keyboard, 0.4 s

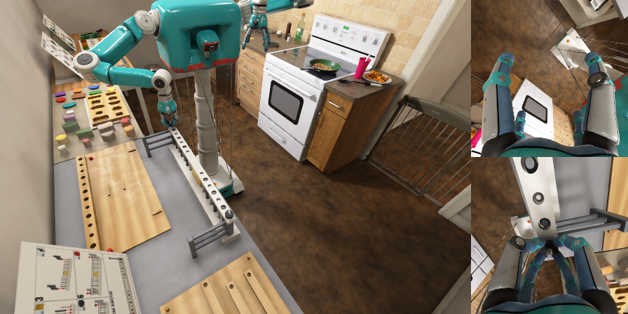R -296 606 864, -1 100 0, -90 0 43, 21, tips 0 -17 122, 17 0 122, 0 17 122, -17 0 123. L 108 318 1107, 0 100 0, -85 0 -52, 126, tips 0 73 123, 73 0 123, 0 -73 123, -73 0 123. Base. Camera 764, 2 69 72, 100 -3 0

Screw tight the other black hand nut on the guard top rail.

R> w1 e47 x15 thumb 0 -1 1 middle 0 0 1 ring 0 0 1
